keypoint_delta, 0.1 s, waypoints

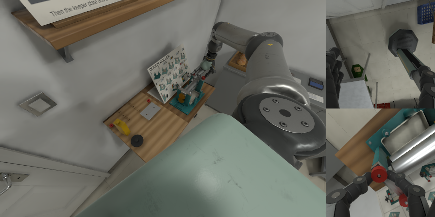R 294 591 671, 0 100 2, -96 0 -28, 19, tips 0 -21 145, 23 104 128, 0 16 150, -23 102 130. L -520 188 -152, 1 100 1, 81 -2 59, 126, tips 0 76 145, 23 -74 147, 0 -74 147, -23 -74 147. Base. Head -36 56. Camera 765, 0 83 55, 100 0 0

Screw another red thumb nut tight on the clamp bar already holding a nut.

R503500496490501483511500514t500503500i500500500m500488496r500501499 L500500496501499502501501502 B499501500 E501500
